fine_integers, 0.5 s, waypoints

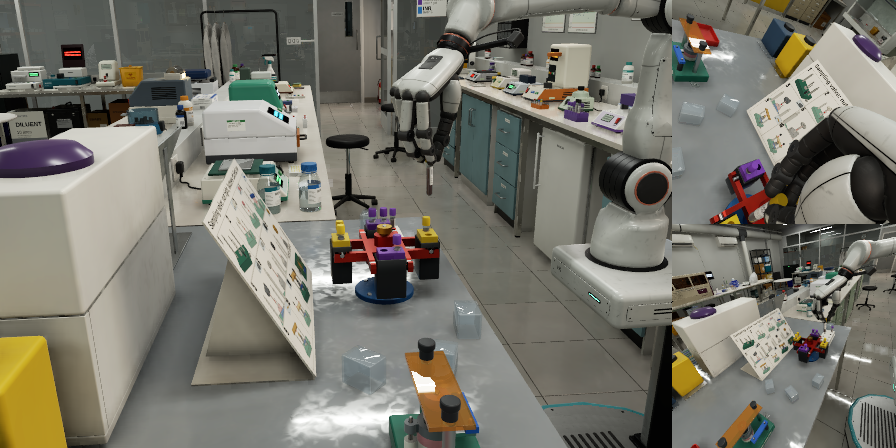R 539 86 1137, 0 0 -100, 84 54 0, 5, tips 22 52 176, 33 78 178, 8 80 177, -14 61 79, -32 59 72. Base. Camera 839 1198 1374, -10 -94 -31, -99 11 -2
53859,8622,113701,-15015,-27567,34,520,2171,5223,17567,3349,7775,17751,848,7973,17745,-1418,6079,7941,-3158,5925,7204,0,0,0

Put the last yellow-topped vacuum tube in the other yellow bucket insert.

53735,9022,107348,-15027,-27496,-72,0,2264,6122,17289,3246,7382,17622,847,7559,17555,-1427,6024,7937,-3009,5870,7330,1,-2,0
